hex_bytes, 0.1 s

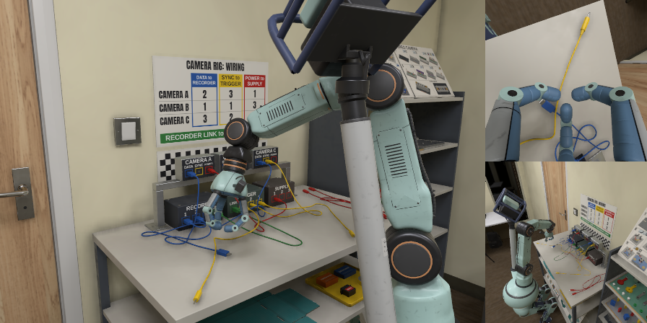R -57 350 868, -22 92 -32, -96 -14 26, 18, tips 0 -17 133, 15 9 133, -15 9 133. Base. Camera 1296, 0 20 98, 100 0 0

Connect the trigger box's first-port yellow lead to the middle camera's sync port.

8BE8358958588A269EDF0800800800800800800800800800800800800
